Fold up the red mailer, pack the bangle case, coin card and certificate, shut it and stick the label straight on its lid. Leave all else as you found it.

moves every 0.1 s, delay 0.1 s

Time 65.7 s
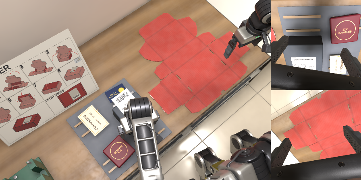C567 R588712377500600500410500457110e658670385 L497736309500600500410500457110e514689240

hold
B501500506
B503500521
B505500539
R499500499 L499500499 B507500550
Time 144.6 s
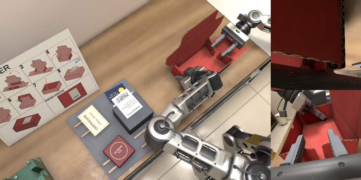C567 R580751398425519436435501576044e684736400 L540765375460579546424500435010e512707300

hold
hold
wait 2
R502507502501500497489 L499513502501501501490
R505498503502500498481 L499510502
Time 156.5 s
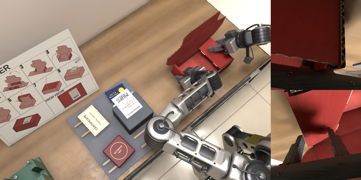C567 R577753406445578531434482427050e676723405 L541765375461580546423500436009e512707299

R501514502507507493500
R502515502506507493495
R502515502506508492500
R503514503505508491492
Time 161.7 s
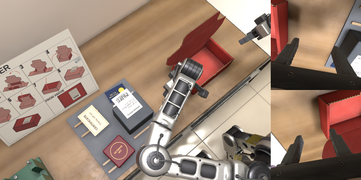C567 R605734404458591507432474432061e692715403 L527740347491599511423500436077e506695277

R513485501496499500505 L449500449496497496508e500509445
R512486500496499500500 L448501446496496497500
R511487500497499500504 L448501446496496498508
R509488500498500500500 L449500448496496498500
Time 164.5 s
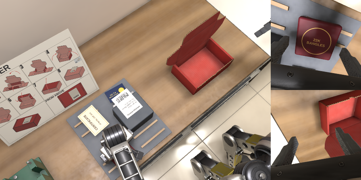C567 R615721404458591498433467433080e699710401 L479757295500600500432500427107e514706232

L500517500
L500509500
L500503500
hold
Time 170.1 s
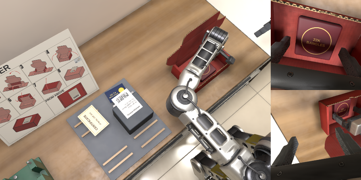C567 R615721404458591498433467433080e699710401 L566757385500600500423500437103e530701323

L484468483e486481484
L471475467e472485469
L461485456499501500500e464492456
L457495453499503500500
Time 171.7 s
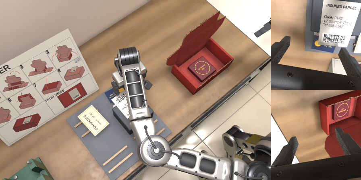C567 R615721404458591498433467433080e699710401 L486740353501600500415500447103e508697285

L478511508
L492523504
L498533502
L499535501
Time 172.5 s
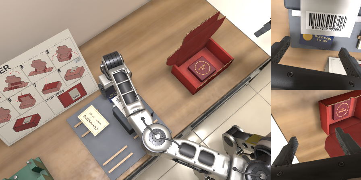C567 R615721404458591498433467433080e699710401 L475755356500600500415500447103e509703293

L500501500
L499505500
L498510500500501500500
L498515500
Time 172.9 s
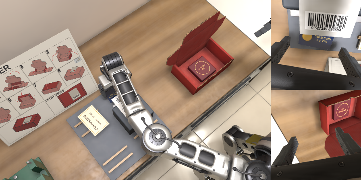C567 R615721404458591498433467433080e699710401 L475756356500600500415500448103e509703293

L499520500
L500521500
L500518500500500500497
L500512500
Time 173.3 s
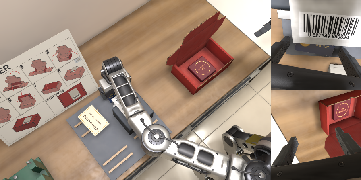C567 R615721404458591498433467433080e699710401 L474765356500600500415500448100e509707293

L500505500
hold
hold
L500500500500500500476
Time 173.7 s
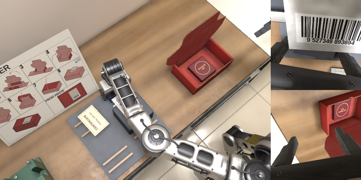C567 R615721404458591498433467433080e699710401 L474767356500600500414500448100e509708293

hold
hold
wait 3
L500489500
L499477501
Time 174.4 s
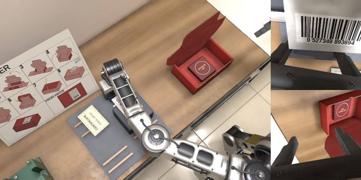C567 R615721404458591498433467433080e699710401 L474767356500600500415500448085e509708293

L498472503
L498472503
L499467502
L502461501e503480503
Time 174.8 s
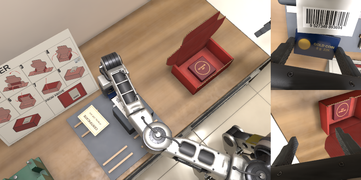C567 R615721404458591498433467433080e699710401 L474756357500600500414500448085e510704295

L519463499e498480490
L537471497
L549485492500499500500
L556496489
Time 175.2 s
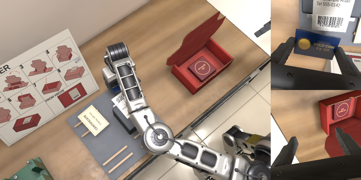C567 R615721404458591497433467433080e699710401 L484740356499600500415499448085e508696287

L563501486500498499500
L569502484500497498500e496498481
L569503486
L567503491499497499500
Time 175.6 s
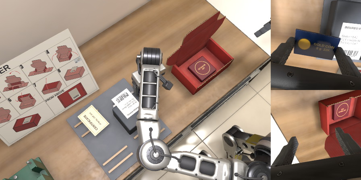C567 R615721404458591497433467433080e699710401 L509740351499600500416499446085e507696280

L561503504499497499500
L554503517500497499500
L549504528500497499500
L546505535500497499500e519496546
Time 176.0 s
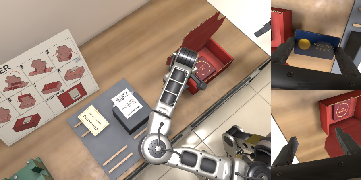C567 R615721404458591498433467433080e699710401 L535741353499600500418499442085e508695287

L545505540500497499500e525496549
L545505544501497500500e531499551
L544506550501498500500e538499551
L540506553501498500500
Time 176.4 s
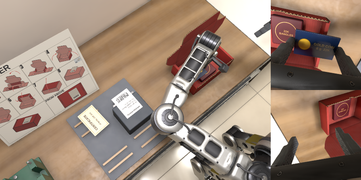C567 R615721404458591498433467433080e699710401 L558743373500600499421499438085e523694315

L526504535
L509502512
hold
hold
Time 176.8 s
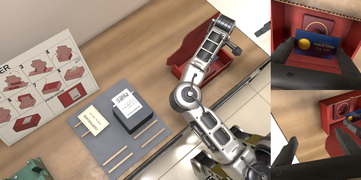C567 R615721404458591498433467433080e699710401 L567744385500600499422499437085e531694323

L500518501
L500534501
L499535500
L499527500
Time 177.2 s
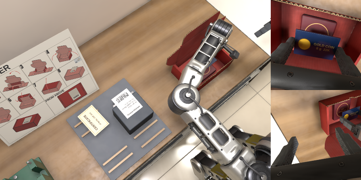C567 R615721404458591498433467433080e699710401 L566752386500600500422500437085e531699323

L500520499
L500515500
L500508500
L500503500500499500512
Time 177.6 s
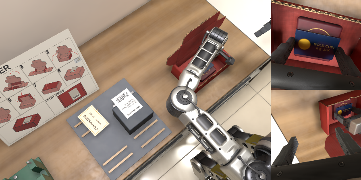C567 R615721404458591498433467433080e699710401 L566762385500600500422500437085e530704323

hold
L500501500500500500500
L500500500
hold
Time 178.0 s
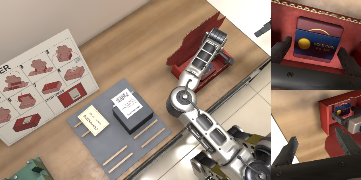C567 R615721404458591498433467433080e699710401 L566763385500600500423500437097e530704323

hold
L500480500e501485500
L499461499
L497457495
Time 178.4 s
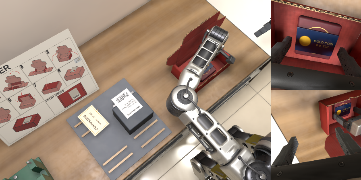C567 R615721404458591498433467433080e699710401 L566756386500600500423500437097e530702323

L491463489
L479473476
L467484463
L461492457500499500500
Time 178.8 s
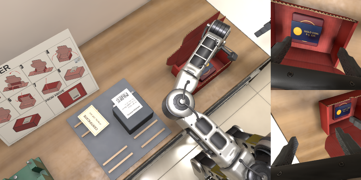C567 R615721404458591497433467433080e699710401 L560742378500600500423500437097e526694317

L458497455499498500500e467499450
L457499455499498500500e472500449
L455500457499498500500e477503449
L452500461499498500500
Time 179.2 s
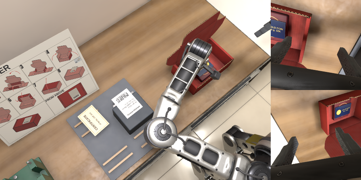C567 R615721404458591497433467433080e699710401 L539741355500600500425500434097e509694290

L449500465
L444500469500499500500
L438500472
L433499475499499500500e498502469
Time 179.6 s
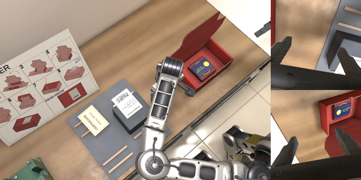C567 R615721404458591497433467433080e699710401 L518740342500600501426500433097e506697274

L430499479499499500497
L429499482500499501500
L430500483500499501500
L434500486500499501500
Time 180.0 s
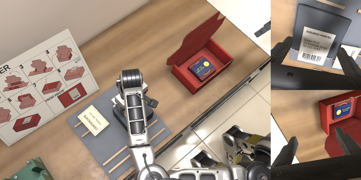C567 R615721404458591498433467433080e699710401 L487740332501600500427500432094e505698264

L438499489500499501500
L445499492e501494522
L454500494
L466499497
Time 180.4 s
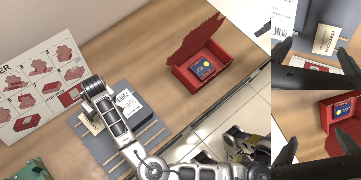C567 R615721404458591498433467433080e699710401 L462740327501600500427501431094e505698270

L477502499
L488513501
L496525501
L499533500
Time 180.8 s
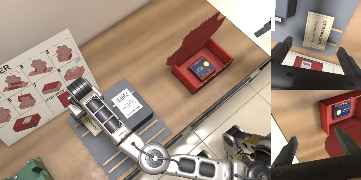C567 R615721404458591498433467433080e699710401 L453744326501600500427500432094e506698278

L499533501
L500521501
hold
hold
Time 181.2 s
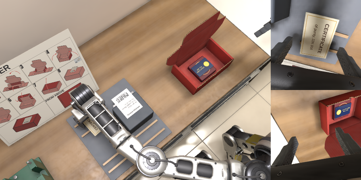C567 R615721404458591498433467433080e699710401 L453755326500600500427500431094e505704277

hold
L498506500500499500500
L497513499
L498520499
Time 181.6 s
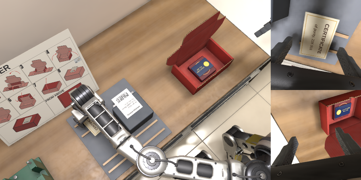C567 R615721404458591498433467433080e699710401 L453757326500600500428500431094e505704277

L499523500
L500519500
L500511500
hold
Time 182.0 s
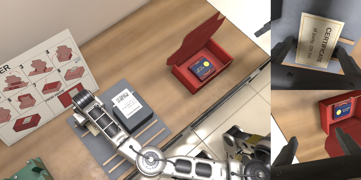C567 R615721404458591498433467433080e699710401 L452765326500600500428500431094e505708277

hold
L499500500500500500471
hold
hold
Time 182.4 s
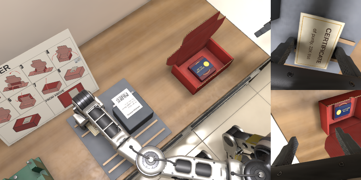C567 R615721404458591498433467433080e699710401 L452766326500600500428500431075e505708277

hold
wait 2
L501490500
Re501500500 L501478500e500487498
L500469500
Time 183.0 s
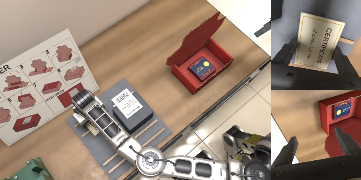C567 R615721404458591498433467433080e699710401 L452761326500600500428500431074e505706277

L500465500
L502462501
L508461502
L525469508
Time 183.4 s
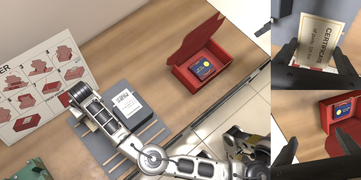C567 R615721404458591498433467433080e699710401 L453747326500600500428500431074e506701277

L542481512
L552491513e498498478
L555498512e499497482
L558501512
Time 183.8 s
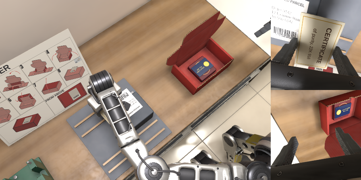C567 R615721404458591498433467433080e699710401 L471739331499600500428499431074e505698270

L561502512500501499500
L562502512
L563502513500501499500
L563502515
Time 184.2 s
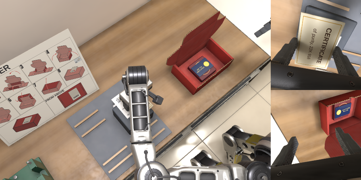C567 R615721404458591497433467433080e699710401 L498739337499600500427499432074e505698266

L563502518500501499500e502494521
L560502521500502499500
L557502525
L553503530500501499500
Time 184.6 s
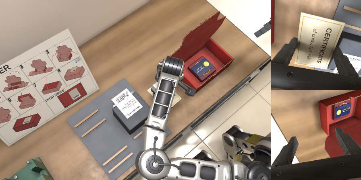C567 R615721404458591498433467433080e699710401 L524740345499600500426499433074e506696275

L549503533500501499500
L546503536500501499500e517495547
L544504539501502499500e522494548
L543505541501502500500
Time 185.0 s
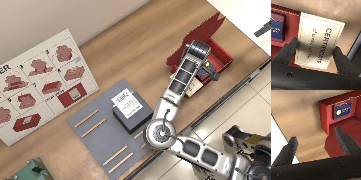C567 R615721404458591498433467433080e699710401 L545741361500600499425499434074e511695295

L541506543
L539506546501502500500
L535505545
L521503529
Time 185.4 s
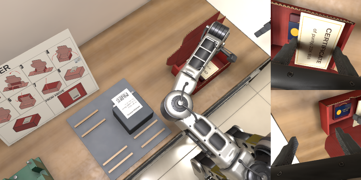C567 R615721404458591498433467433080e699710401 L563744381500600499423499436074e525695316

L507501510
hold
hold
L499517500
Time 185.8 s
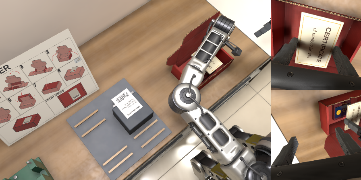C567 R615721404458591498433467433080e699710401 L566745385500600500423500436074e531695323

L499532500e498514501
L499533500e498513500
L500525500e498511499
L500519500e500508501
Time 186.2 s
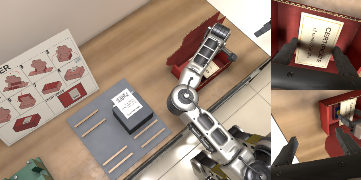C567 R615721404458591498433467433080e699710401 L566756385500600500423500436074e530700323

L500513500500500500504e501506502
L500507500
L500503500500500500513
hold
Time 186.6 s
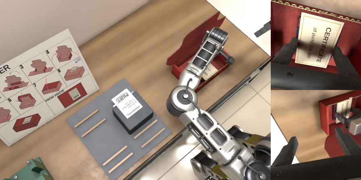C567 R615721404458591498433467433080e699710401 L566761385500600500423500437087e530703323

L500500500
hold
hold
hold
L500481500
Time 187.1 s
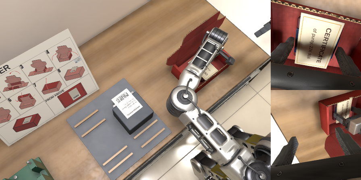C567 R615721404458591498433467433080e699710401 L566761385500600500423500436087e530703323

L500463499
L498460493
L495466486
L487470473
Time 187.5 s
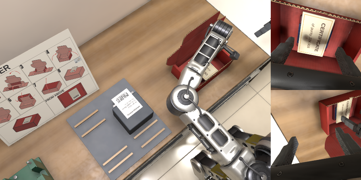C567 R615721404458591498433467433080e699710401 L566747383500600500423500436087e530697322

L478471461501501499496e471484465
L469467459510501497500
L465463464520501494500
R500500500 L467464470525503493497
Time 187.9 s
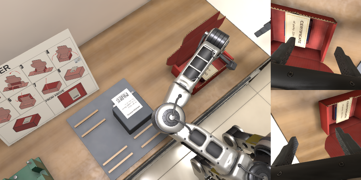C567 R615721404458591497433467433080e699710401 L555733368503599512422509438083e517691306

R500500501500499500504 L472467478526504493500
R496499504500498500500 L480474489520505495503
R490498506501496501503 L486481500512507498506
R480496511502492503500 L486486509508510501500
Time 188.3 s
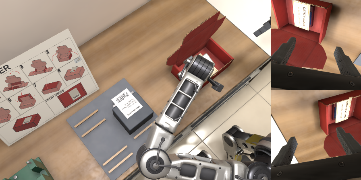C567 R614721405457590497435467432087e699710401 L544720359512589543420535451087e506695277

R471493516503488504503 L483488514507512502504
R461490521504485505500 L480490520506515502500
R454488525505482507504 L478492525506518503503
R448487528505479508500e450493510 L475495530505520505500e503501519
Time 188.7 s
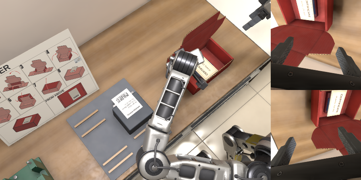C567 R599717412452588492452466419094e686710405 L537714367520585549411536472093e506697276

R447486527505478508500e448490507 L475496531504519505500e505499524
R466491517504486505500e466492502 L484498520503512503500e504499517
R488498506
L501499500
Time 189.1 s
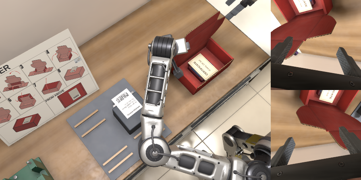C567 R582713421448584483477468408094e666707408 L528714377527584548406533495093e507697285

R501499500 L501499500500500501500
hold
hold
L500500499
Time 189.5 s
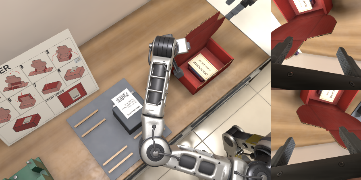C567 R582713421448584484477468408094e666707408 L528713377526584548405532495093e508697285

R495507497501501499500 L503507503499499501500
R487519491502503497500 L509519510497497502500
R483525488502506495500 L513525513495495503500
R485521490501508494500 L513522512495492502500
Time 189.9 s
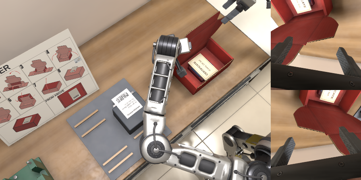C567 R578718419450586487473471408094e665708408 L531719379523586546405530491093e508697287

R490514492499511494496 L510514507494489500496
R494507495497515494500 L505506503493485499500
R498502497495519494494 L503502501493481497494
R500500497493522494500 L503501499493477495500
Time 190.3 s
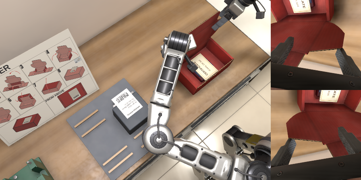C567 R574724416457590494453472417083e661709407 L534724382514590541409528470083e510697293

R500501496494519496493 L504501499494481495494
R498501496496511499500 L505500501497490496500
R495501495496504501491 L506501504501496496491
R493500494496501504500 L508500506504499495500
